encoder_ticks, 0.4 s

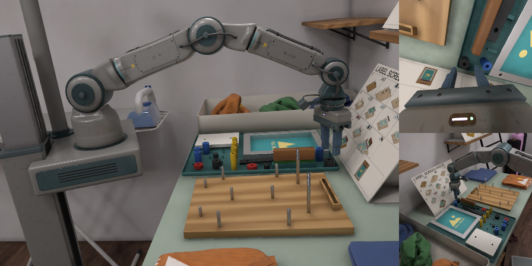R joints 18 66 -7 51 8 64 -24, 708 -240 865, 0 1 -100, 0 100 1, 42. Torso joints 542. Base. Camera 148 -1045 1256, 20 93 -32, 96 -25 -10
2248,2802,1968,2625,2135,2773,1776,42,542,0,0,2048

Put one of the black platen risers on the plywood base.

2252,2814,1970,2637,2136,2747,1772,42,542,0,0,2048
